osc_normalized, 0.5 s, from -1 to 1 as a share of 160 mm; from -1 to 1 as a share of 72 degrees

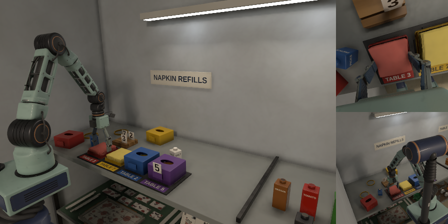R 421 113 40, 0 0 -100, 0 -100 0, 101. Base. Camera -323 -917 562, 77 58 -27, 60 -80 -3

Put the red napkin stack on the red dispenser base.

[0.000, 0.000, 0.000, 0.000, 0.000, -0.007, -0.72, 0.000, 0.000, 0.000]
